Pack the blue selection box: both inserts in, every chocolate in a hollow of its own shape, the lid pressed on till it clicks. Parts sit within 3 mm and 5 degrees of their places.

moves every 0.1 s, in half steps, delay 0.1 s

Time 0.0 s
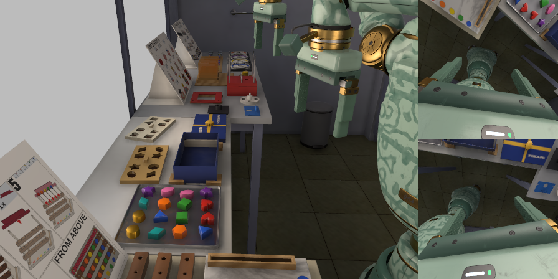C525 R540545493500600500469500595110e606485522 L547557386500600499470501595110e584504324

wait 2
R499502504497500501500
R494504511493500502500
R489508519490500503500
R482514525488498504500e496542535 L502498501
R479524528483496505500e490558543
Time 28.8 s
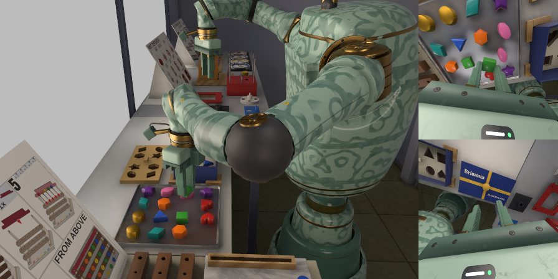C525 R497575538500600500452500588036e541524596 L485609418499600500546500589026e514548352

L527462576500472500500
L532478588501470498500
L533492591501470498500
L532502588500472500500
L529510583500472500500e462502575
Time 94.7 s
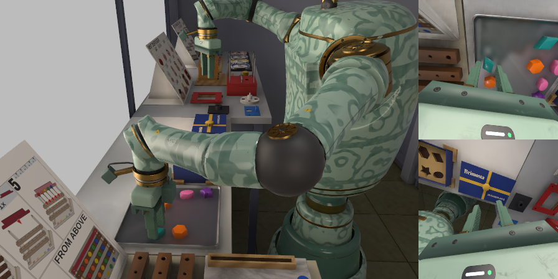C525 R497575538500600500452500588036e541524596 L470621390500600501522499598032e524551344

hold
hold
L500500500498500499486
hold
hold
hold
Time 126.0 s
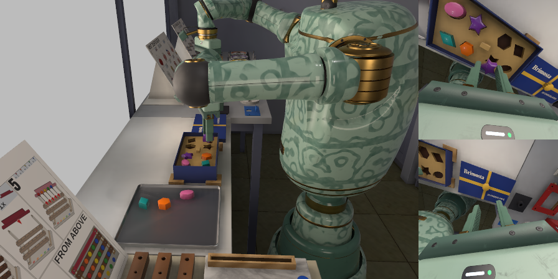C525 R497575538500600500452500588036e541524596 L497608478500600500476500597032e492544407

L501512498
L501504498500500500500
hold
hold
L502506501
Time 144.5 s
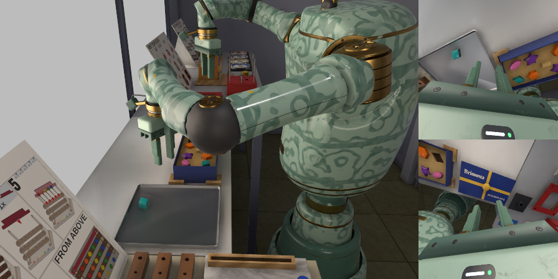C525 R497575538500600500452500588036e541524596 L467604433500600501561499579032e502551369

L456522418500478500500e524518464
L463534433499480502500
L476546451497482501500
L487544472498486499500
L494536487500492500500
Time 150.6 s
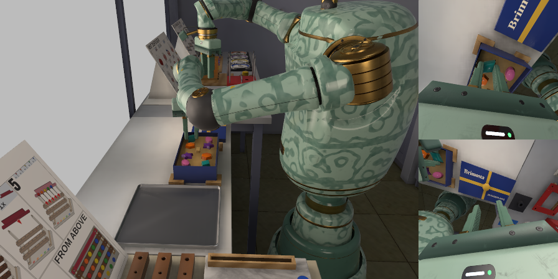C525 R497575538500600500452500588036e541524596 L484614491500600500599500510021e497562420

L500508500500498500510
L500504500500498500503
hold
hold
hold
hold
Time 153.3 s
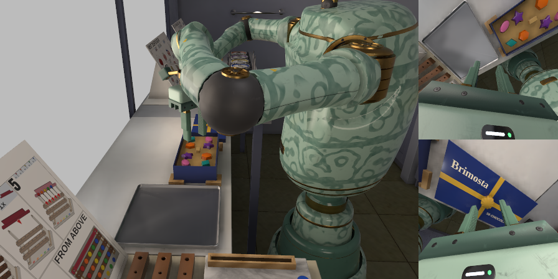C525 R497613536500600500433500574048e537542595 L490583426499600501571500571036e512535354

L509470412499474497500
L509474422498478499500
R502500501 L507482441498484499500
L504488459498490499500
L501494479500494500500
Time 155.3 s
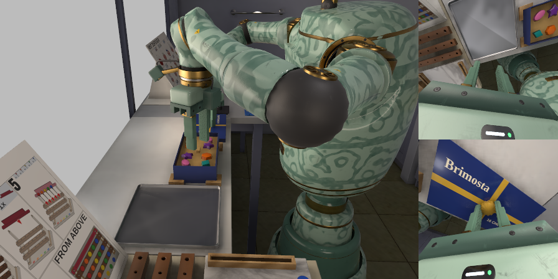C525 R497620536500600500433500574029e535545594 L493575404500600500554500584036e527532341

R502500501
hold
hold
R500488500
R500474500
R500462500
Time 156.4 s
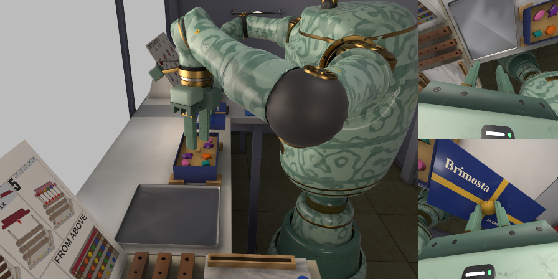C525 R496604526500600500433500574029e529537590 L493575404500600500554500584036e527532341

R487486397 L500500500
R486494393
R488498393
R487500395
R485500395
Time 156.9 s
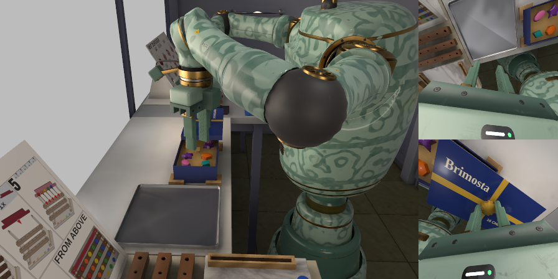C525 R493602497500600501433500574029e507534567 L493576404500600500554500584036e527532341

R487500395
R488502404
R490504417
R492508440
R494510459
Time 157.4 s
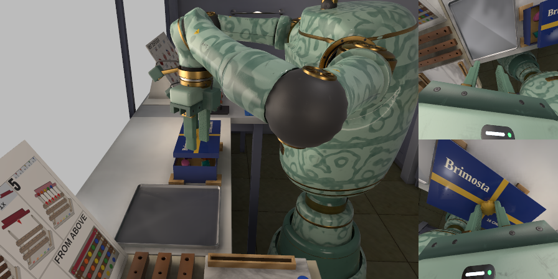C525 R490603473500600501432500574029e498534544 L493576404500600500554500584036e527532341

R497508480
hold
hold
hold
R499504502
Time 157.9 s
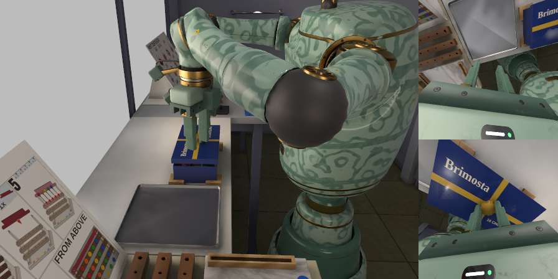C525 R490604471500600500432500574029e497535541 L493576404500600500554500584036e527532341

R499508502
R501508503499500502500
R501508503
R501510503
R499512502
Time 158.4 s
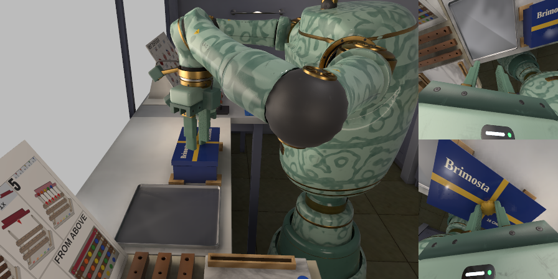C525 R490607471499600500432500574029e497537542 L493576404500600500554500584036e527532341

R499512502
R500514500
R502514501
R502514501
R502516501
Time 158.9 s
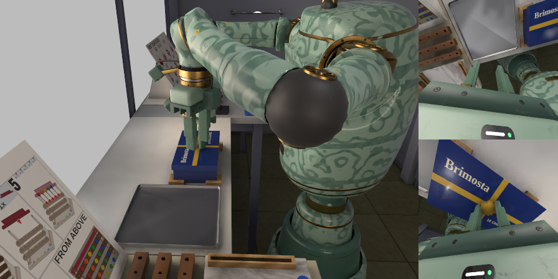C525 R489610471499600500433500574029e497539542 L493575404499600500554500584036e527532341

R499520502
R499520502
hold
R501514503
R501506503
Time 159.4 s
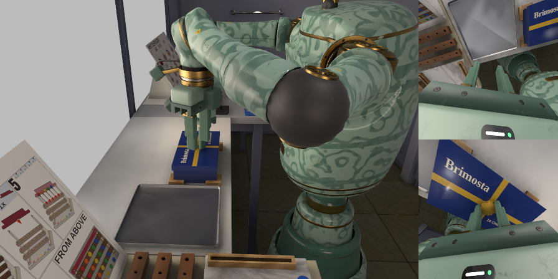C525 R490610471499600500433500574029e497539542 L493576404500600500554500584036e527532341

R501498503
R501490503
hold
R500490500
hold
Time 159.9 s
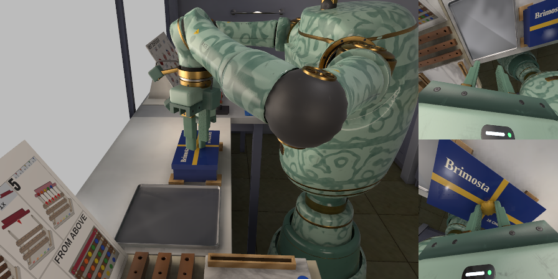C525 R489609471499600499432500574029e497538542 L493576404500600500554500584036e527532341

hold
hold
R502500501
R502504501
R502504501
R502504501500500500515
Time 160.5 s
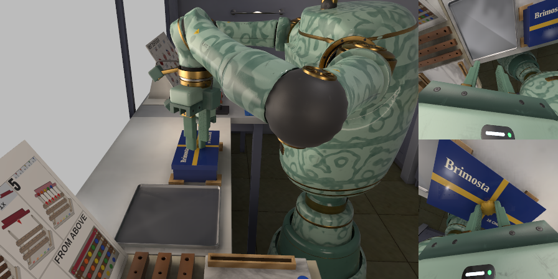C525 R489610471499600500432500574029e497539542 L493576404500600500554500584036e527532341

hold
hold
hold
hold
hold
R500478500
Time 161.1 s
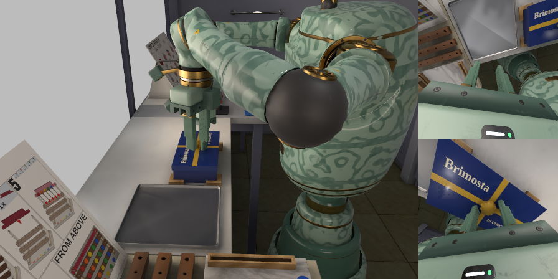C525 R490610471499600500432500574044e497539542 L493576404500600500554500584036e527532341

R501458504500500500516
R502452529
R505454555
R506462577
R507470590
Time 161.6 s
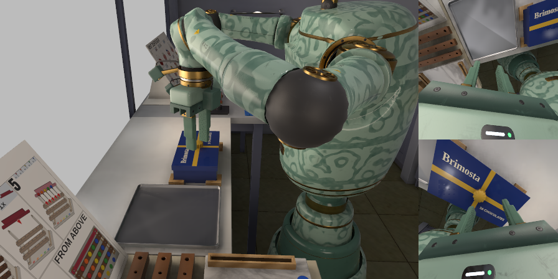C525 R490599482499600499432500574060e501531553 L493576404500600501554500584036e527532341

R508476595
R507480596
R507482596e553504581
R507482596
R506484588
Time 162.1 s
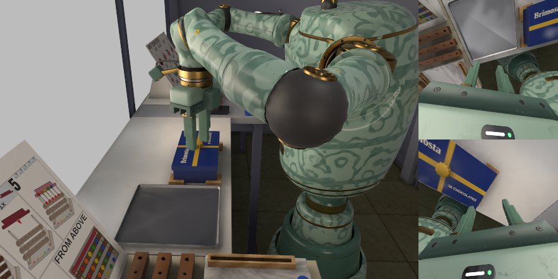C525 R491593508499600499432500574060e515530577 L493576404500600501554500584036e527532341

R506484577503500499500
R507488558
R504494542
R501496522
hold
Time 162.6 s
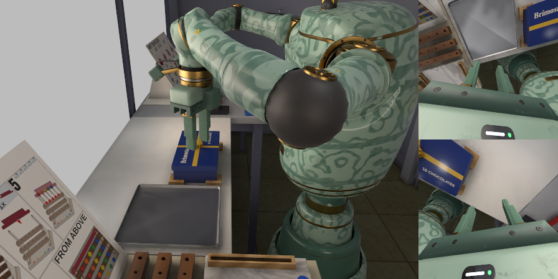C525 R492590522499600499432500574060e525530587 L493576404500600500554500584036e527532341

R500500500
hold
hold
hold
hold
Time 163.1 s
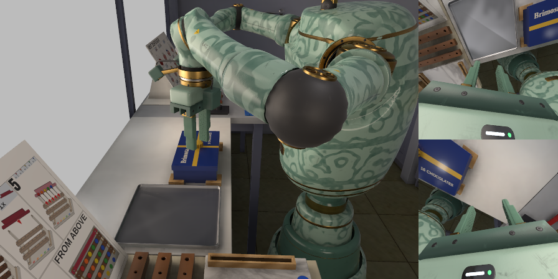C525 R492590522499600500432500574060e525530587 L493576404500600500554500584036e527532341

hold
hold
hold
hold
hold
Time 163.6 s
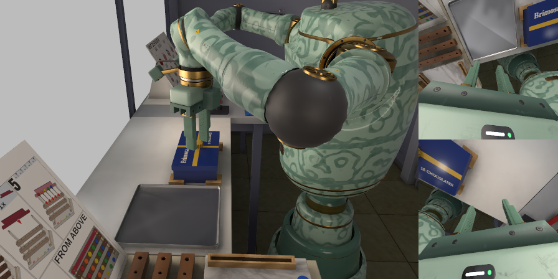C525 R492590522499600500432500574060e525530587 L493576404500600500554500584036e527532341

done
